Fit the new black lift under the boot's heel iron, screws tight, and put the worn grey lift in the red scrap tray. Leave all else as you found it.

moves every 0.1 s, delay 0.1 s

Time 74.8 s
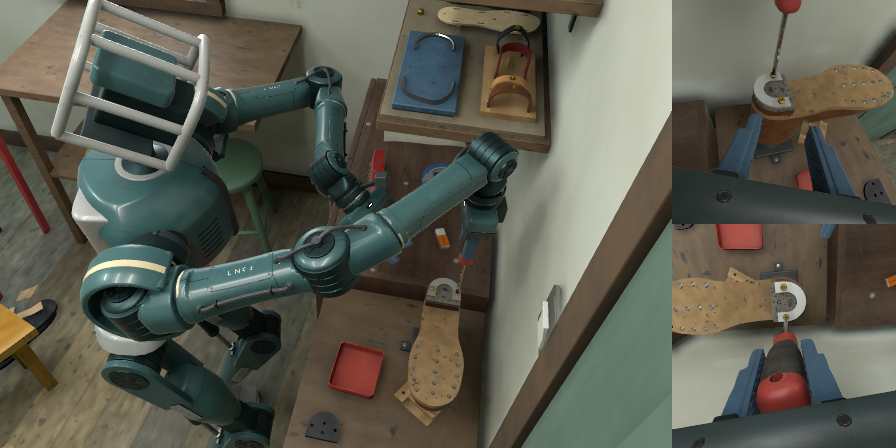C549 R559707414498600498506502600032e497672381 L535728428567557452442500419041e494704529

R500497501501547499500
R500500500502559499500
R500500500502561499500
R500500501502561499500e500494491
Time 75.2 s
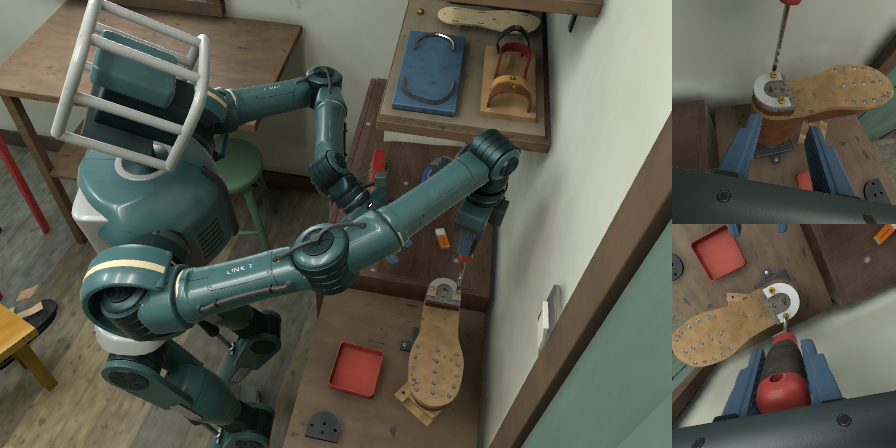C549 R559705414499600501557500582032e496671380 L535728428567557452442500419041e494704529

R501499501502560499500
R501499500502561499500
R501500500502561500500
R501500500502561500500
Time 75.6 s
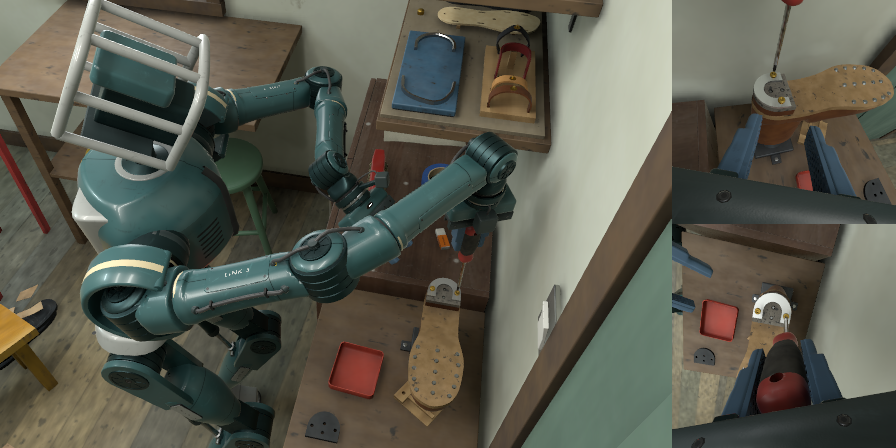C549 R560705414502600504600497508032e496670376 L535728428567557452442500419041e494704529

R500500500502561499500
R500499500502561499500
R501499499502561499500
R501500500502560499500
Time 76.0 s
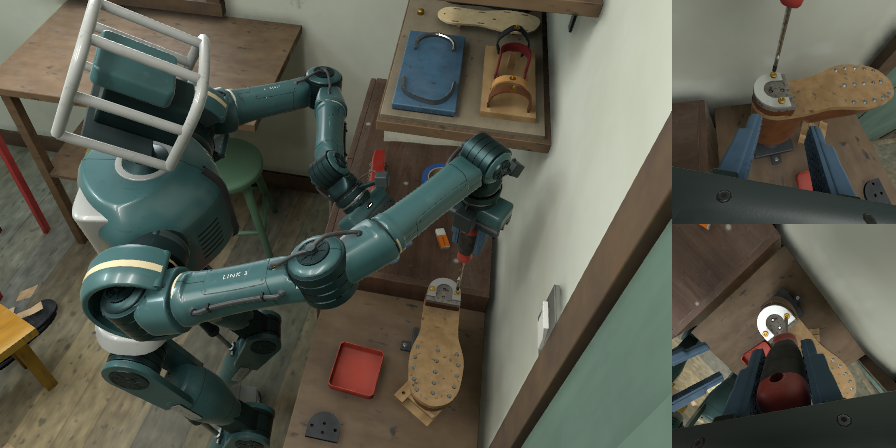C549 R560705414506600504568498427032e495668373 L535728428567557452442500419041e494704529

R500500499502561499500
R500500499502561500500
R500499499502561500500
R500500500501560500500
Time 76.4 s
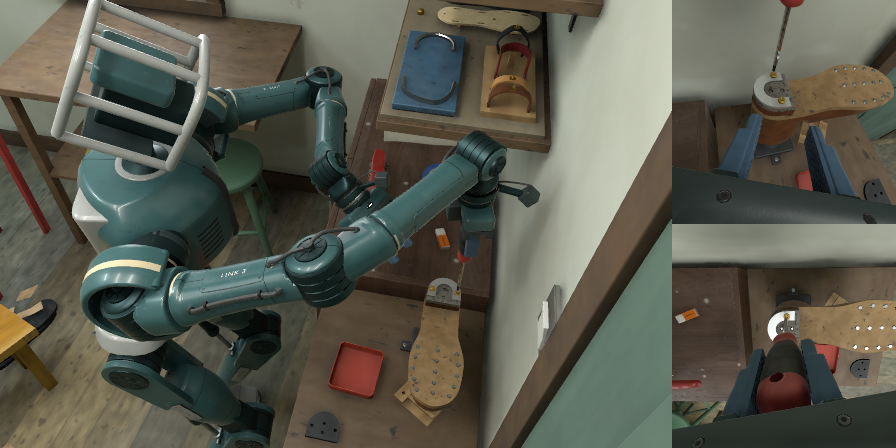C549 R560705414509600500487502401032e495667373 L535728428567557452442500419041e494704529

R500499499501561499500
R499500499501561499500
R499499499502561499500
R499500499502560499500
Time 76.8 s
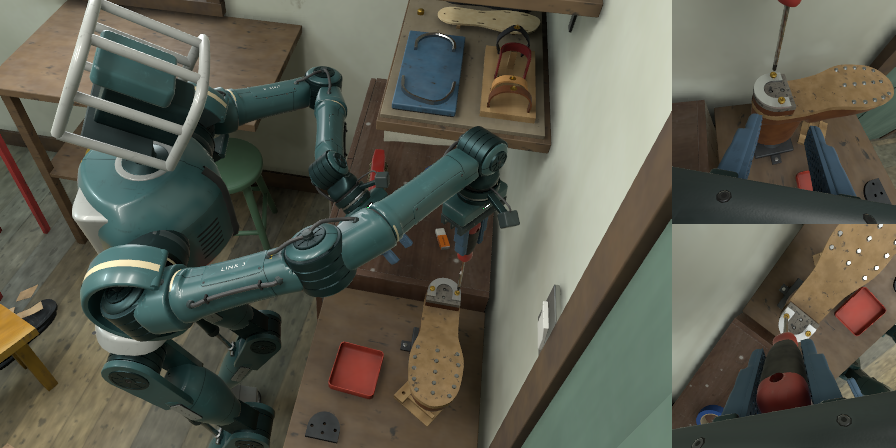C549 R560705414507600495415504448032e494666377 L535728428567557452442500418041e494704529

R499500500502556499500
R499500500501536500500
R500500500501514500500
hold
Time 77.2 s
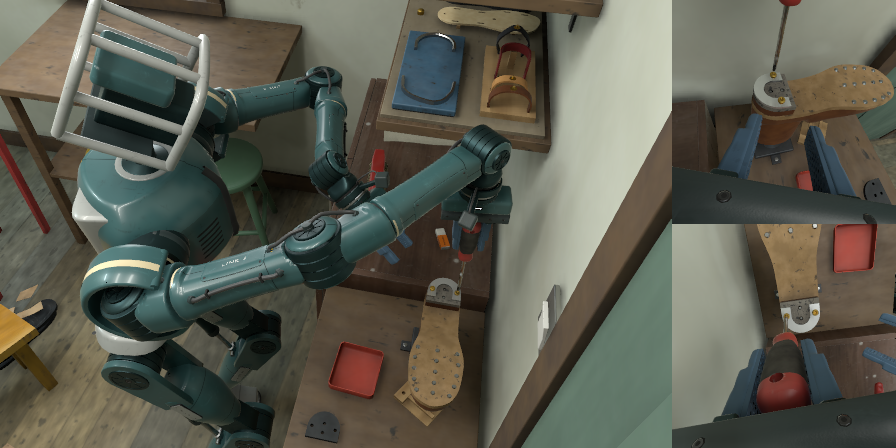C549 R560705413504600494402505519032e494666380 L535728428567557452442500419041e494704529

R500500500500500500500
hold
hold
R500504500
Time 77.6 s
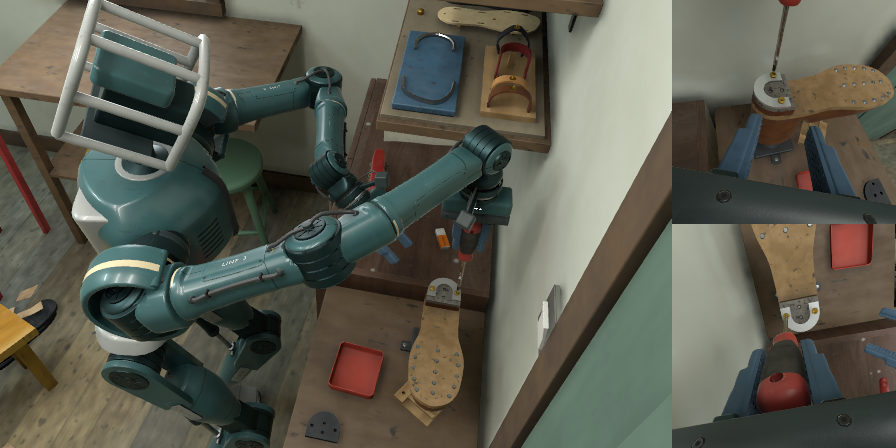C549 R560705413504600494402505521032e494666380 L535728428567557452442500419041e494704529

R500508500500496500500
R500507500499476500500
R501502500499454500500
R501501500498442501500e499498492
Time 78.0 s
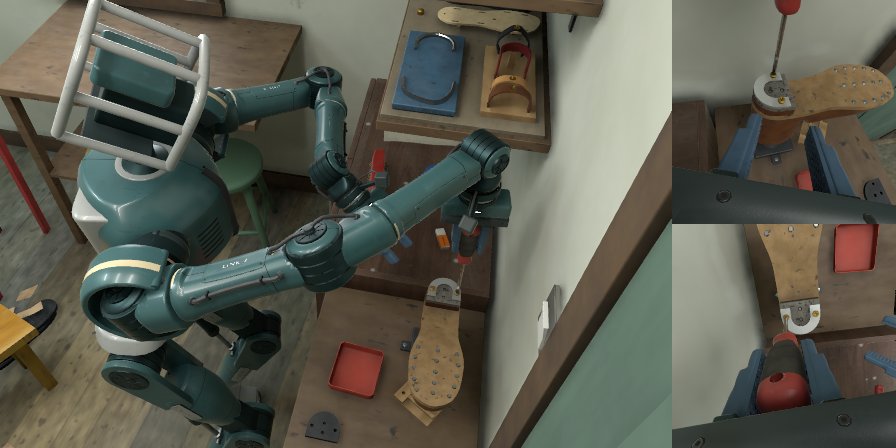C549 R560707413504600494401505515032e495667378 L535728428567557452442500419041e494704529

R501501501498439501500
R501501501498440501500
R501501501498439501500
R500501501499439501500
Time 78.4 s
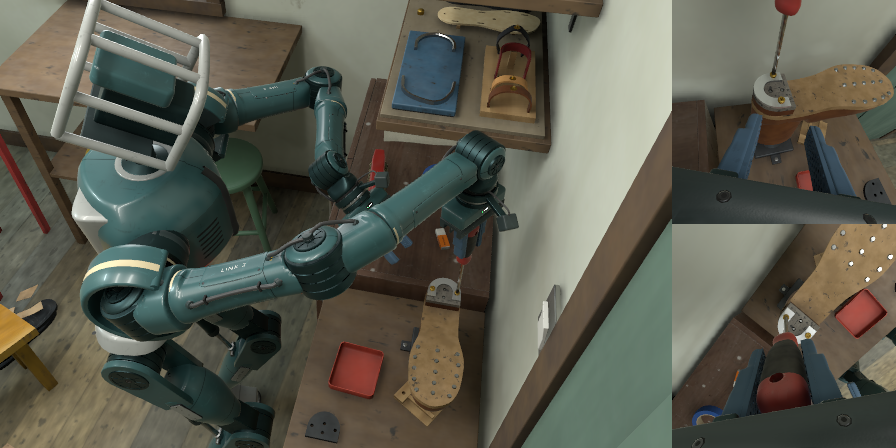C549 R560707414508600496430503429032e494666375 L535728428567557452442500419041e494704529

R500501501499439501500
R500501501499440501500
R500501501498440501500
R500501501498439501500
